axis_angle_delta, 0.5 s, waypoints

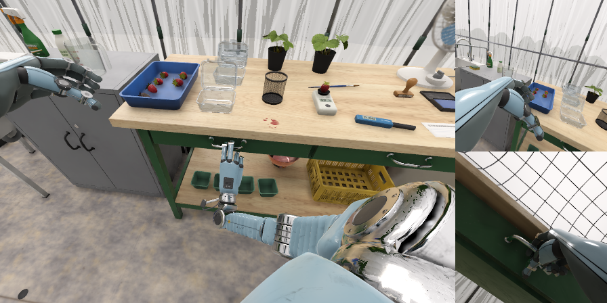R 536 -370 18, 68 -68 -28, 20 -19 96, 36, tips 17 64 127, 25 118 127, 7 117 127, -10 63 71, -21 60 62. L 574 -48 367, -15 -77 -63, -98 22 -3, 80, tips 16 -40 127, 25 -137 127, 6 -137 127, -11 -138 122, -28 -141 106. Camera 124 -49 560, 56 -42 -71, -60 -80 0

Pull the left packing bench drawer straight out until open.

right position: -3.4 3.1 0.0; rotation: 0.58 0.34 0.74 0.2; gripper: 1.7; thumb: 0.0 0.1 0.0; index: 0.0 -0.6 -0.1; middle: 0.0 -0.5 -0.1; ring: 0.1 0.0 0.1; little: 0.1 0.0 0.1
left position: 0.0 -1.7 -5.9; rotation: 0.72 -0.47 -0.51 21.1; gripper: 8.0; thumb: 0.0 -0.1 0.0; index: 0.0 -0.1 0.0; middle: 0.0 0.1 0.0; ring: 0.0 0.0 0.0; little: 0.0 -0.1 0.0
